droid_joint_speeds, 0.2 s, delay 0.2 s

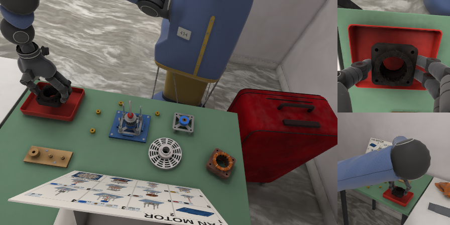R joints 144 58 -139 119 -77 22 40, 624 -441 60, 0 1 -100, -20 98 1, 78, tips 0 -51 177, 15 49 178, -15 49 178. Torso joints 443. Base. Camera 1002 61 688, -60 -7 -80, -29 95 13

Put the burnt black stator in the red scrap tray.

[-0.02, 0.00, 0.00, 0.00, 0.02, -0.02, 0.01, 0.58, 0.000, 0.000, 0.000, 0.000, 0.000, 0.000, 0.000, 0.000, 0.000, -0.001, 0.000, 0.000, 0.00]
